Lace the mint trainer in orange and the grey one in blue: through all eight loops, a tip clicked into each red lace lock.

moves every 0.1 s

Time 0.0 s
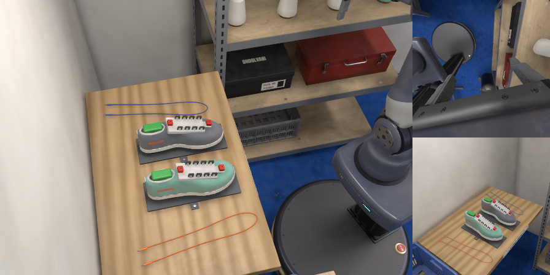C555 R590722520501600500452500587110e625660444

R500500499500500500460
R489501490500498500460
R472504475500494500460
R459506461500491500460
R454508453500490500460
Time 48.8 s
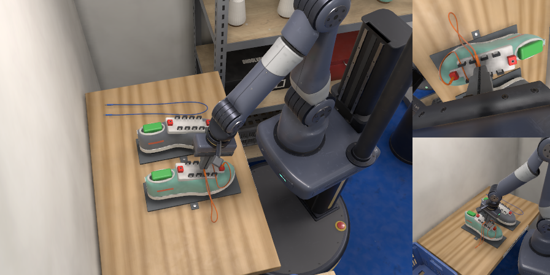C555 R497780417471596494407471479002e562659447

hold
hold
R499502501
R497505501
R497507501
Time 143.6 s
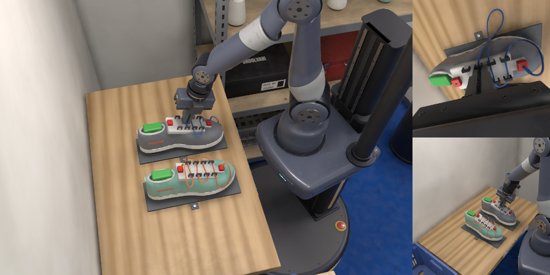C555 R484784460472596494593529522005e551661457

hold
R499499499
R501499493
R503500486
R503500489
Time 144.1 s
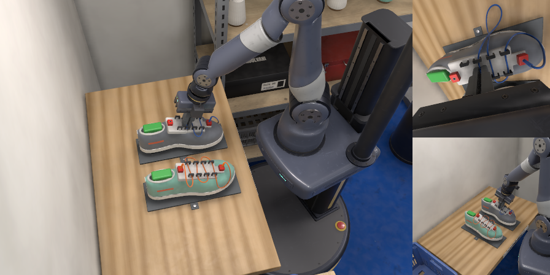C555 R484784456472596494593529522004e552661456

hold
hold
R501500500500500500510
R500500500500500500508
hold
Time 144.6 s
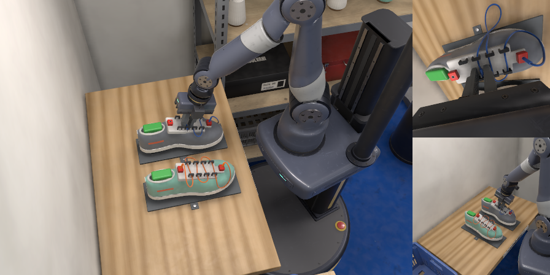C555 R484784456472596494593529522012e552661456

R500500500
R501498500
R503490502
R505482503
R507483496
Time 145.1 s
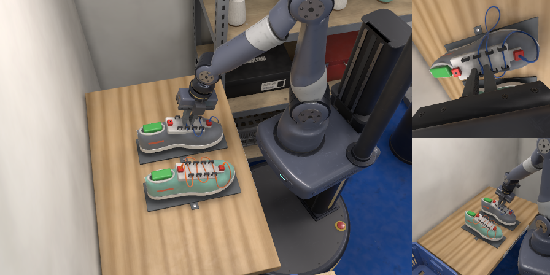C555 R486779457472596494593529522012e557660455

R507490486
R505499479
R502507480
R497514489
R494517499
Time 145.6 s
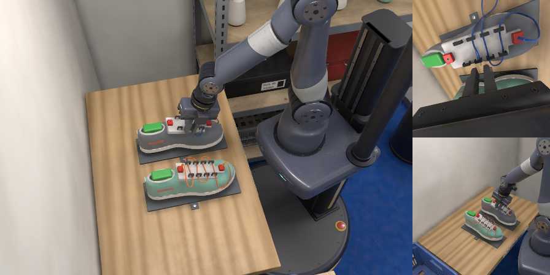C555 R487782449472596494593529522012e558659453

R496512503
R499504502500500500488
hold
hold
hold
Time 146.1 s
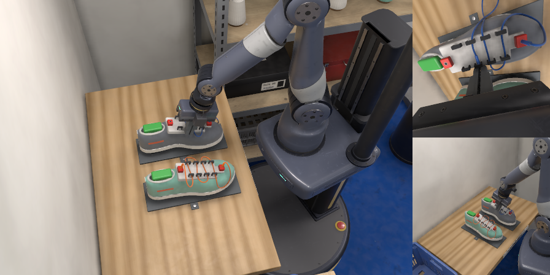C555 R486784449472596494593529522002e554660454

R500500499
R501499494
R503499489
R504499486
R505497484500498500500
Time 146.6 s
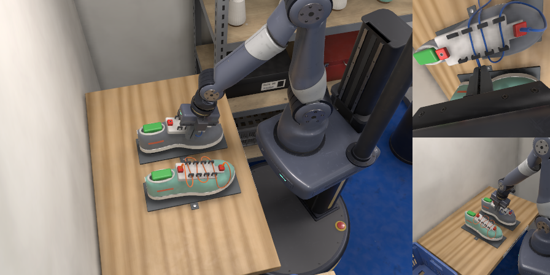C555 R487783444472596494593529522002e555660452

R510490479502492501500
R514481477504483501500
R514468483507473502500
R511457491510466502500
R508451499511463502500
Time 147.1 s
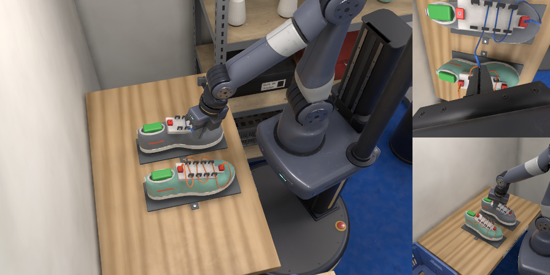C555 R493768436472596494573526564002e571658453

R504449503511463502500
R502449505511462502500
R501448506511462503500
R500449507511462503500
R499448508512462503500
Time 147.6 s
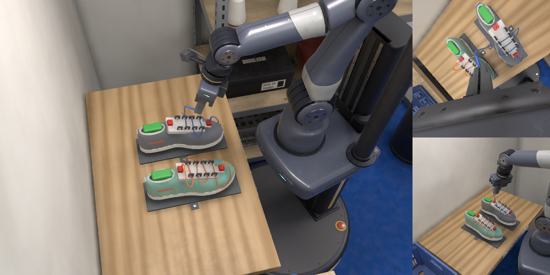C555 R494740439471596493511510599002e590660456

R497453507511466502500
R496462506509469502500
R497491508509470502500
R498521510509471502500
R497537511510469502500
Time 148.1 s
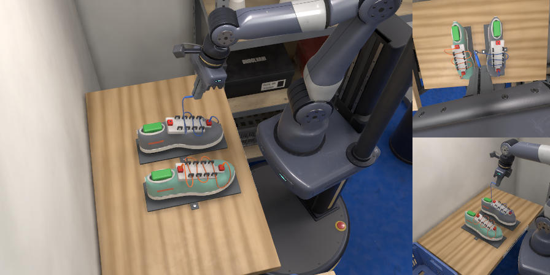C555 R493734443472596493455493589002e592660456

R497540511510467503500
R496540510510466503500
R495540510511466503500
R494540509511465502500
R494539508511465502500
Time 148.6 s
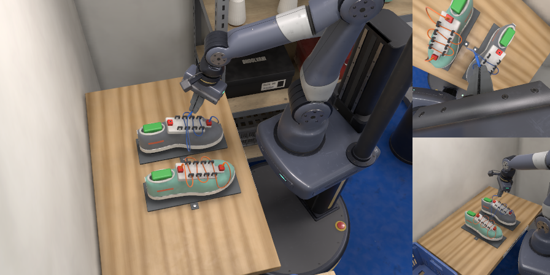C555 R490756448472596494412477541002e582659454

R493538507510466503500
R491538508510466503500
R488535512510466503500
R485531515510469503500
R487524515506481502500
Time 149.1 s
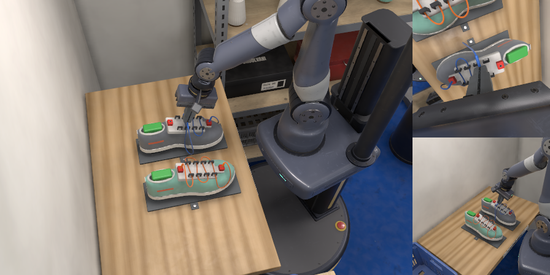C555 R484775454472596493406471481002e563659454

R491516513
R496507508501499500500
R499502503
hold
hold
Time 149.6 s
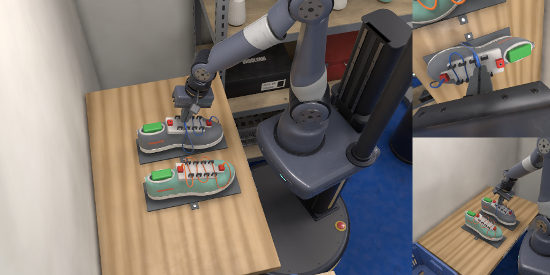C555 R483778457472596494407471478002e557660455

hold
R499503501
R498506501
R497507501
R498507500
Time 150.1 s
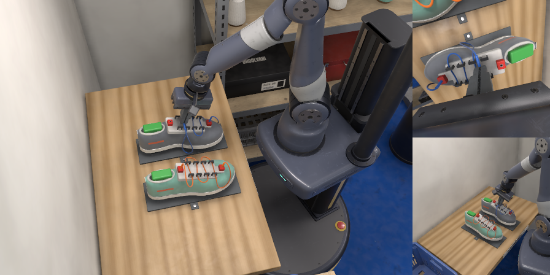C555 R482780457472596494407471478002e554660456

R498507500
R498506500
R499503500
R500501500500500500510
hold
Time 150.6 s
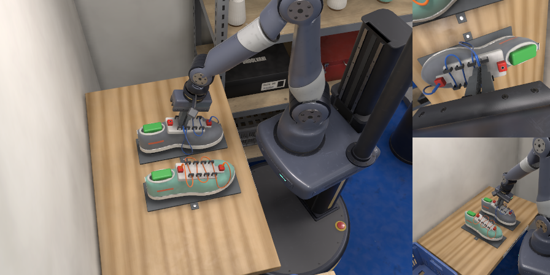C555 R481782457472596494407471478010e551661456

hold
hold
R500498500
R502493500
R504487499
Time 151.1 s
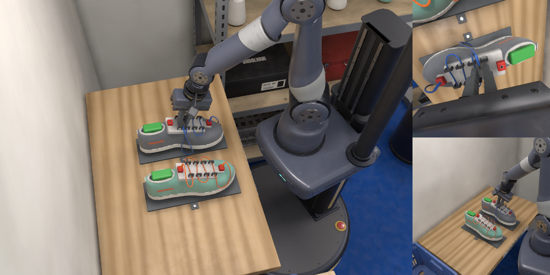C555 R482780457472596494407471478012e553661456

R507487492
R507492483
R506500478
R503506478
R500512486499500500500
